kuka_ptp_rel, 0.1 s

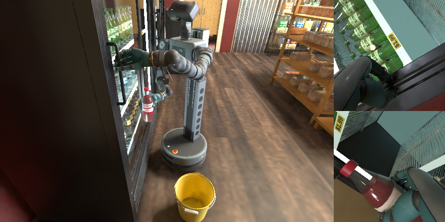R joints 14 1 -62 94 -68 -59 165, 474 108 863, 74 67 -6, 68 -74 0, 54, tips 15 12 124, 21 80 125, 4 81 125, -13 84 121, -28 82 109. L joints 83 32 -24 45 102 -69 -138, 676 218 1169, 96 -25 -13, 25 97 0, 0, tips 16 -35 123, 21 -49 123, 7 -49 122, -12 -49 121, -26 -54 109. Torso joints 658. Camera 990 876 1411, -55 -63 -54, -75 66 0

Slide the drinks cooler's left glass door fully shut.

R: GRIP(39.1)
L: PTP_REL {A1 -0.02, A2 0.02, A3 0.01, A4 0.06, A5 0.00, A6 0.01, A7 0.03}
